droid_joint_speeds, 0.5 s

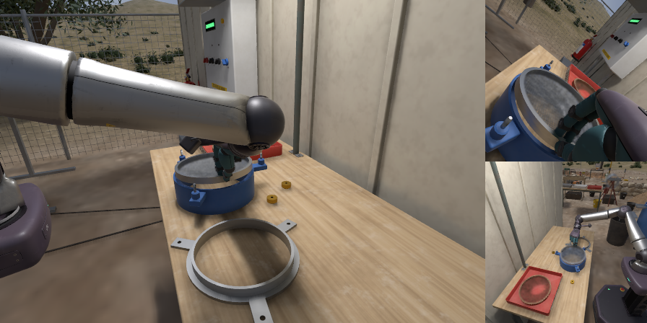R joints 71 58 58 74 9 79 -104, 515 -183 899, 10 31 -94, 23 92 33, 1, tips 15 39 123, 24 54 125, 6 55 126, -10 43 56, -22 42 51. Torso joints 556. Base. Camera 243 -674 1162, 50 77 -39, 83 -56 -4

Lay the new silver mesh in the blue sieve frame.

[0.00, 0.06, 0.00, 0.00, 0.02, -0.01, -0.03, 1.00, 0.000, 0.000, 0.000, 0.000, 0.000, 0.000, 0.000, 0.000, 0.000, 0.000, 0.000, 0.000, 0.000, 0.000, 0.000, 0.000, 0.000, 0.000, 0.000]
